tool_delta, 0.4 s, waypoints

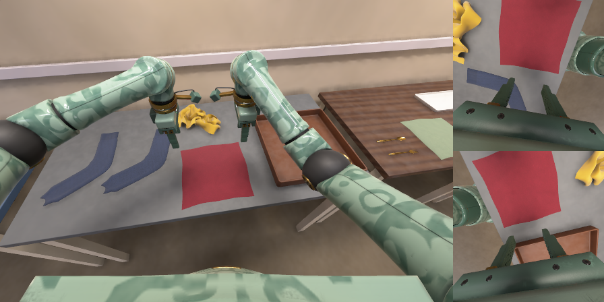R 53 418 411, 0 100 0, -11 0 99, 56. L -165 419 384, 0 100 0, 12 0 -99, 56. Base. Head 0 52. Camera 645, 0 79 62, 100 0 0

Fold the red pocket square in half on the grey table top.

R500499598500500500500 L499500599500500500500 E501501
